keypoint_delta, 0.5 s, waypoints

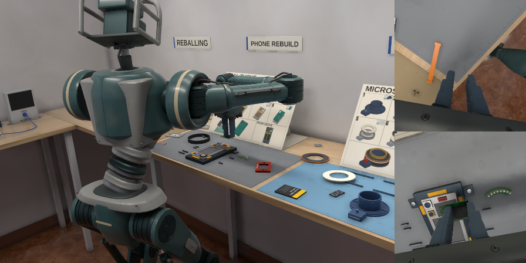R 90 478 1421, 1 100 0, 67 0 -75, 23. L -235 475 1539, 0 100 0, -36 0 -93, 20. Base. Camera 1380, -2 31 95, 100 8 0

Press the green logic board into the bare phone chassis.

R475535509514500484483500518 L500500500500500500501500500 B500500500
